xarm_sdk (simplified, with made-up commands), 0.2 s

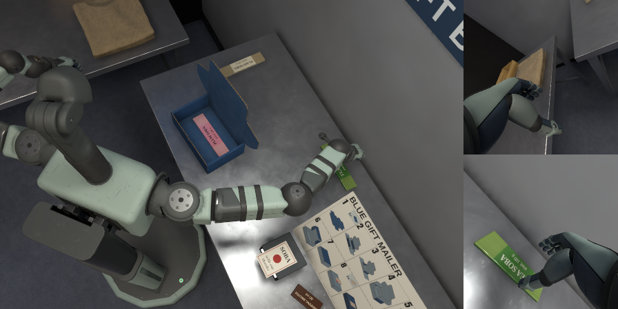R 517 -632 885, -1 0 -100, 72 -70 -1, 71, tips 13 -3 104, 18 81 105, 3 81 105, -11 81 102. L 398 398 960, 0 1 -100, -100 1 0, 70, tips 13 2 104, 18 -81 106, 3 -80 106, -10 -81 102. Base. Camera -122 -390 2097, 37 11 -92, 37 -93 4
right.set_servo_cartesian([516.7, -632.1, 884.9, -179.6, 0.5, 45.9])
right.set_gripper_position(750)
right.move_thumb(12.7, -2.7, 104.4)
right.move_index(17.6, 80.9, 105.5)
right.move_middle(3.1, 81.3, 105.1)
right.move_ring(-10.8, 81.5, 102.3)
left.set_servo_cartesian([397.8, 397.7, 959.8, 179.8, 0.8, -90.8])
left.set_gripper_position(739)
left.move_thumb(12.6, 2.2, 104.4)
left.move_index(17.6, -80.7, 105.5)
left.move_middle(3.2, -80.2, 105.6)
left.move_ring(-10.3, -81.1, 102.0)
base.move(0.0, 0.0, 0.0)

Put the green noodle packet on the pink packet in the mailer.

right.set_servo_cartesian([516.2, -630.3, 867.1, -179.5, 0.5, 45.9])
right.set_gripper_position(752)
right.move_thumb(12.7, -2.6, 104.4)
right.move_index(17.6, 81.1, 105.4)
right.move_middle(3.1, 81.5, 105.1)
right.move_ring(-10.4, 81.8, 102.2)
left.set_servo_cartesian([398.1, 397.7, 959.6, 179.8, 0.8, -90.8])
left.move_thumb(12.4, 1.7, 104.4)
left.move_index(17.6, -80.9, 105.5)
left.move_middle(3.2, -80.4, 105.5)
left.move_ring(-10.2, -80.8, 102.0)
